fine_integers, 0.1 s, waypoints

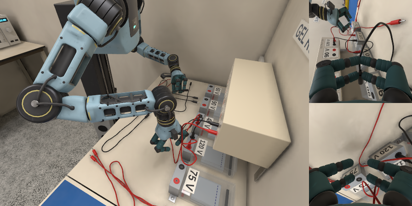R 279 -342 87, 15 0 -99, 84 53 12, 25, tips 19 -20 109, 19 20 109, -19 20 109, -19 -20 109. L 334 -39 123, 17 -92 -35, -15 33 -93, 0, tips 19 5 107, 19 -6 107, -19 -10 107, -19 10 107. Base. Camera 249 -698 580, -6 78 -63, 100 7 -2
27852,-34236,8707,14651,26278,1044,2461,1859,-2039,10932,1857,2042,10875,-1857,2005,10901,-1857,-1980,10930,33433,-3934,12278,-3403,25125,-17505,0,1859,501,10742,1857,-558,10738,-1857,-1005,10695,-1857,964,10652,0,0,0

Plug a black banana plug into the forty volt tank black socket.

27873,-34265,8737,14653,26286,1040,2510,1858,-2014,10950,1857,2046,10865,-1857,2016,10892,-1857,-2019,10938,34061,-7051,14326,-8212,23367,-20441,0,1857,-938,9342,1857,1585,8304,-1857,1173,8392,-1857,-1203,8451,-32,27,1
